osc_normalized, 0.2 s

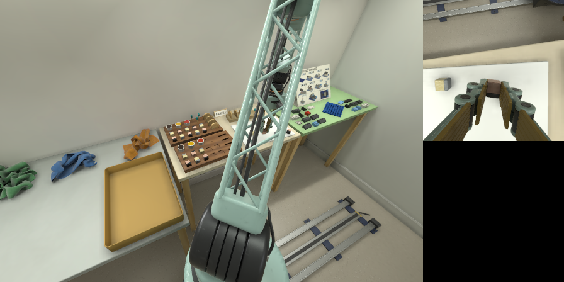R 61 -758 92, 0 -1 -100, 84 55 -1, 24. Base. Camera 15 134 738, 31 -68 -67, -91 -41 0

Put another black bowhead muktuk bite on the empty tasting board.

[0.242, 0.224, 0.003, 0.002, -0.006, 0.075, 0.73, 0.000, 0.000, 0.000]
